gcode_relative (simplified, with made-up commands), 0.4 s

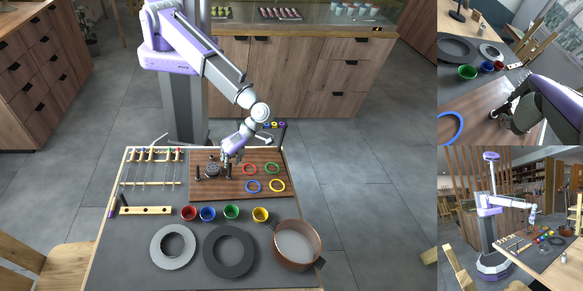R 533 401 120, 4 -1 -100, 58 -82 3, 12, tips 15 26 122, 15 69 123, 6 36 86, -8 31 78, -18 32 70. Base. Camera 1129 448 841, -68 -11 -72, -19 98 3

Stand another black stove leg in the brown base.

G91 G1 X-0.8 Y1.3 Z17.7
